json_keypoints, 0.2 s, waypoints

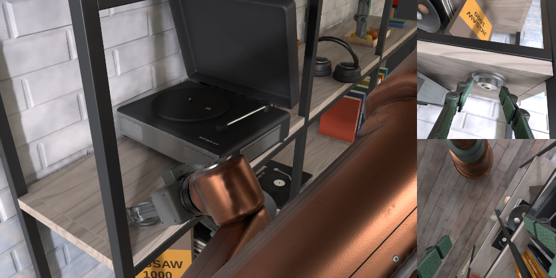R 509 37 290, 0 0 -100, 0 100 0, 138. L 356 557 32, 66 46 -59, -57 82 -1, 58. Camera -264 516 511, 87 -10 -48, -13 -99 -1
{"right": {"points": [508.9, 36.4, 409.8, 508.9, -42.3, 289.6, 509.0, 115.7, 290.0]}, "left": {"points": [276.3, 502.3, 102.5, 333.8, 589.3, 31.5, 378.3, 525.4, 32.0]}}

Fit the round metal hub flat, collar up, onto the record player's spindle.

{"right": {"points": [509.3, 36.4, 409.5, 509.2, -42.3, 289.4, 509.3, 115.7, 289.7]}, "left": {"points": [276.5, 502.5, 102.7, 342.7, 577.2, 31.9, 370.0, 537.8, 32.1]}}
